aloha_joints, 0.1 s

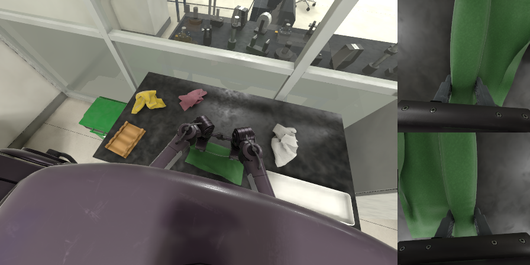R joints -3 2 -23 93 -2 -90 -63, 410 -82 838, 1 0 -100, 100 -3 1, 35. L joints -1 1 -20 91 -23 -89 -49, 415 74 837, 1 0 -100, -100 3 -1, 39. Torso joints 866. Base. Head 15 62. Camera 117 17 1558, 45 12 -88, 26 -97 0
[-0.012, 0.015, -0.348, 1.590, -0.398, -1.555, -0.851, 0.36, -0.046, 0.030, -0.406, 1.629, -0.035, -1.564, -1.103, 0.32, 0.866, 0.000, 0.000, 0.000, 0.261, 1.082]

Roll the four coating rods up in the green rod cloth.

[-0.040, 0.011, -0.339, 1.685, -0.413, -1.603, -0.855, 0.30, -0.059, 0.049, -0.422, 1.715, -0.030, -1.607, -1.083, 0.26, 0.867, 0.000, 0.000, 0.000, 0.261, 1.082]
